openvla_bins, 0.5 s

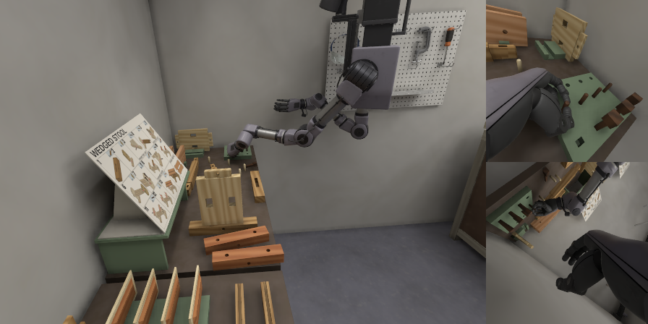R 218 -349 1617, -88 -20 43, -47 42 -78, 36, tips 15 21 124, 23 73 126, 5 73 125, -13 73 122, -33 73 109. L -32 -64 1573, 30 30 90, 95 -7 -30, 0, tips 16 -35 107, 22 -54 109, 5 -44 72, -11 -40 63, -27 -38 57. Base. Camera 1416, -5 -91 -40

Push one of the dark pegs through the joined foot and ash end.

127 133 129 128 127 128 96 128 128 128 128 128 128 128 128 128 128 128 128 128 128 128 128 124 126 128 128 128 1 128 128 128 128 128 128 128 128 124 128 128 124 128 128 125 128 128 128
